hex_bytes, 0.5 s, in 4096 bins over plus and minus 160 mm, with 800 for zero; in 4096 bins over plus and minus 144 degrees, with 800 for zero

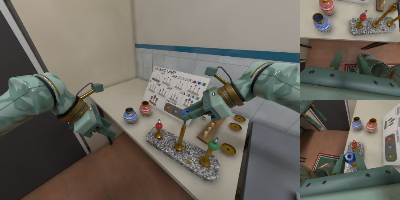R 132 232 278, -64 71 28, 39 -1 92, 30. L -146 281 251, 41 86 29, 58 0 -82, 45. Base. Head -8 32. Camera 461, 0 53 85, 100 0 0

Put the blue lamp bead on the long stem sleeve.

68B80096F800800800FF3800800800800800800976800800800800800
